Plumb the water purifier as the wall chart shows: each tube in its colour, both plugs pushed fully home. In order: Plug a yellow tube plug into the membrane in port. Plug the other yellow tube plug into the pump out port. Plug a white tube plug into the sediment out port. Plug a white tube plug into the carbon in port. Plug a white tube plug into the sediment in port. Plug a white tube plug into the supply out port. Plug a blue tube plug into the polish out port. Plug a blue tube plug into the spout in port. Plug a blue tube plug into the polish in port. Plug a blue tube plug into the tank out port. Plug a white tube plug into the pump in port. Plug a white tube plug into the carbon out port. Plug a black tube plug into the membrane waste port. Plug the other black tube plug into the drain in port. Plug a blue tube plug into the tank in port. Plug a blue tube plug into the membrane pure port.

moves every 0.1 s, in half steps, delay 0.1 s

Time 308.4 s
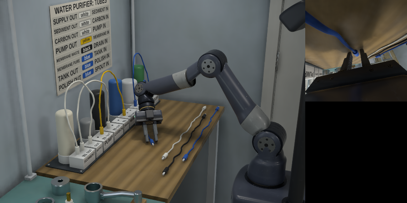C520 R497684625514571430598500519026e557603632

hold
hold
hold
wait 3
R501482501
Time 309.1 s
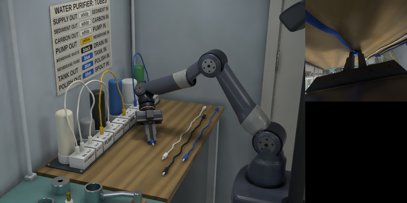C520 R497684624513571431598500519013e557603632

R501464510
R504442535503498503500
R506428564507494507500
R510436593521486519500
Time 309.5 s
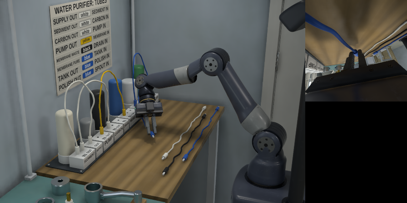C520 R497674630513572432598501520015e559601632

R513454616534480526500
R513468627542474532500
R514478632548472537500
R514482635549470539500
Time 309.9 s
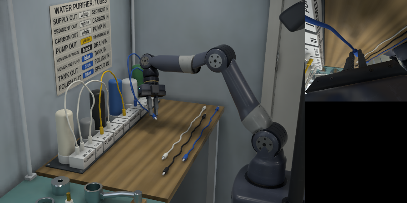C520 R499665655505589454592514538014e565599635

R511484634549470539500
R510486636552470539500
R510486636552472539500
R501486636549472539500
